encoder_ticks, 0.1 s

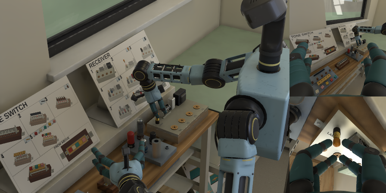R joints 53 14 -29 40 22 -105 64, 541 -306 106, -28 -19 -94, 53 -84 1, 17, tips 18 -18 130, 19 16 130, -19 10 128, -19 -9 128. L joints -13 26 59 117 -61 91 -143, 362 376 420, 63 -78 -7, -78 -63 -2, 112, tips 19 66 131, 19 -66 131, -19 -66 131, -19 66 131. Torso joints 808. Base. Camera -176 1293 1241, 38 -77 -52, -90 -43 -2
2649,2206,1713,2503,2302,857,2775,17,18,-18,130,19,16,130,-19,10,128,-19,-9,128,1895,2348,2720,3384,1350,3088,423,112,19,66,131,19,-66,131,-19,-66,131,-19,66,131,808,0,0,2048

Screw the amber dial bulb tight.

2590,2280,1599,2684,2331,882,2490,21,18,-18,131,19,18,130,-19,17,130,-19,-17,130,1895,2347,2720,3385,1350,3088,422,112,19,66,131,19,-66,131,-19,-66,131,-19,66,131,809,0,0,2048
